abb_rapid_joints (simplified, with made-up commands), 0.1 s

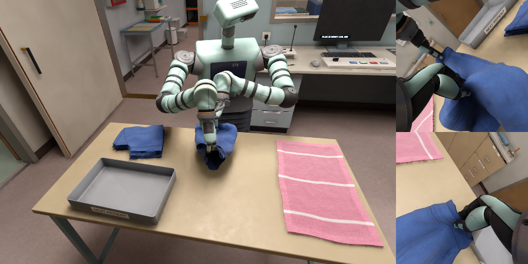R joints 81 33 -29 79 91 -130 87, 641 -133 138, -23 0 -97, 97 -1 -23, 0, tips 12 29 105, 18 40 105, 3 41 105. L joints 87 19 -58 108 80 -123 115, 473 -101 106, 5 -2 -100, -94 32 -5, 2, tips 13 -28 105, 18 -43 106, 3 -42 106. Torso joints 157. Base. Camera 1223 -174 653, -80 0 -60, 3 100 -5
T_ROB_R: MoveAbsJ [80.5,33.1,-29.0,78.6,91.2,-129.8,87.0], v10, fine, tool0;
T_ROB_R: g_MoveTo 0.0;
T_ROB_R: Set_thumb [12.0,29.5,105.0];
T_ROB_R: Set_index [18.3,40.5,105.0];
T_ROB_R: Set_middle [3.3,41.2,105.0];
T_ROB_L: MoveAbsJ [86.6,18.6,-57.6,107.6,80.0,-122.9,114.7], v10, fine, tool0;
T_ROB_L: g_MoveTo 1.6;
T_ROB_L: Set_thumb [13.2,-28.4,105.4];
T_ROB_L: Set_index [18.0,-43.1,105.7];
T_ROB_L: Set_middle [3.3,-42.1,105.8];
Set_torso [157.5];
Set_base [0.0,0.0,0.0];

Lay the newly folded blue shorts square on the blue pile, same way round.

T_ROB_R: MoveAbsJ [81.8,31.3,-28.7,71.9,87.6,-126.2,81.1], v300, fine, tool0;
T_ROB_R: Set_thumb [19.6,73.4,75.6];
T_ROB_R: Set_index [13.5,11.4,84.9];
T_ROB_R: Set_middle [4.8,26.9,95.8];
T_ROB_L: MoveAbsJ [85.9,17.9,-57.2,103.3,77.6,-119.2,109.6], v200, fine, tool0;
T_ROB_L: g_MoveTo 0.0;
T_ROB_L: Set_thumb [19.4,-73.8,75.2];
T_ROB_L: Set_index [14.1,-13.0,86.6];
T_ROB_L: Set_middle [5.0,-26.7,96.0];
Set_base [0.0,-0.1,0.0];
